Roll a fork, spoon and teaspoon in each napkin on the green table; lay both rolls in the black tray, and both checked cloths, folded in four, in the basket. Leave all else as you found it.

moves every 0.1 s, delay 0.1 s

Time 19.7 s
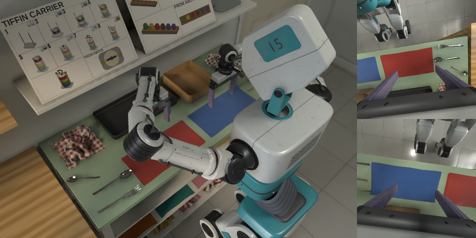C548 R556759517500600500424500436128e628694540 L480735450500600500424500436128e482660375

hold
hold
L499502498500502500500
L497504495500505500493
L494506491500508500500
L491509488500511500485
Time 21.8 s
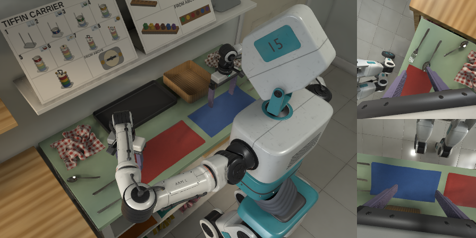C548 R556759517500600500424500436128e628694540 L459757419500600500405500533060e478690347

L487514482500518500492
L487514482499518501500
L487514482499518501493
L488513482500518500500
L488513482500517500494
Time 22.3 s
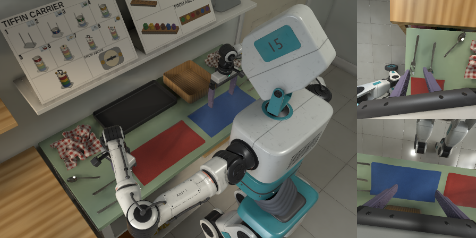C548 R556759517500600500424500436128e628694540 L451765409500600500422500563045e481702341

L488515483499516500500
L489518485500514501497
L492521489500511501500
L495524492500508500500e503505497
L497524496
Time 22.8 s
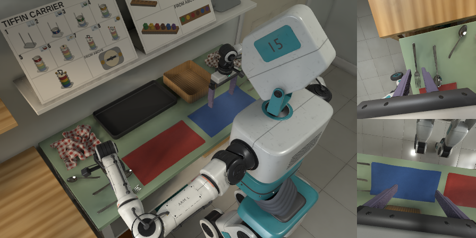C548 R556759517500600500424500436128e628694540 L446775401500600501441500581036e484713337

L498522499
L499517500500500501500
L500511500
L501505500
hold
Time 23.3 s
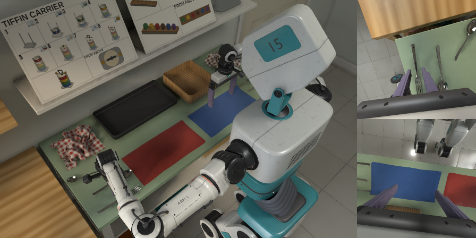C548 R556759517500600500424500436128e628694540 L445784400500600500443500582036e484712336

hold
hold
L500501501
L500504501
L500505500
L500505500
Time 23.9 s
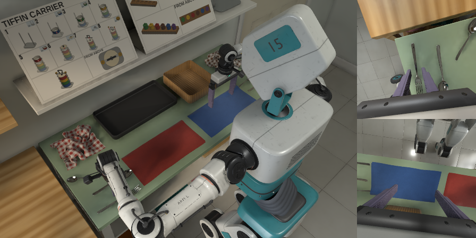C548 R556759517500600500424500436128e628694540 L445786401500600500443500582036e484712336

L501506501
L501506501
L500505501
L500504500
L500503500
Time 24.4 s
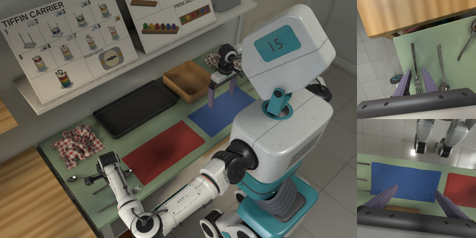C548 R556759517500600500424500436128e628694540 L446788401500600500443500582036e484712337

L500503500
L500502500
L500502500
L500503500
L500504500
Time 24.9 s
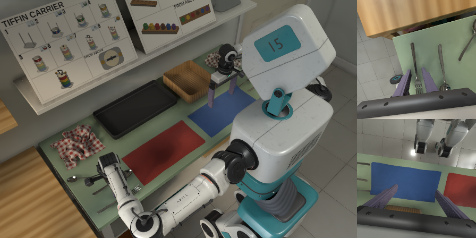C548 R556759517500600500424500436128e628694540 L446789401500600500443500582036e484711337

L500500500
hold
hold
hold
hold
hold
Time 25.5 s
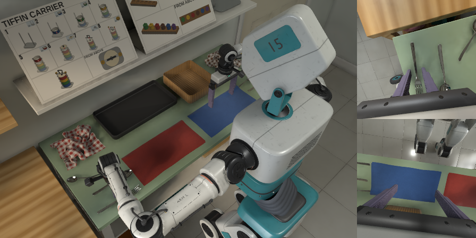C548 R556759517500600500424500436128e628694540 L446789401500600500443500582036e484711337

L500500500500500500493
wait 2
L500500500500500500495
L500500500500500500493
L500499500
L500499500500500500493
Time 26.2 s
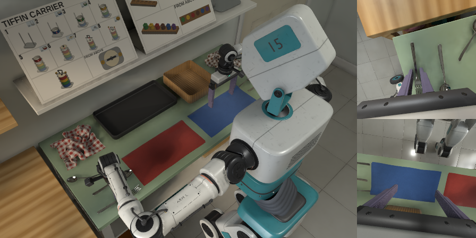C548 R556759517500600500424500436128e628694540 L446789401500600500443500582022e484711337

L500499500
L500499500500500500494
hold
L500500500500500500497
hold
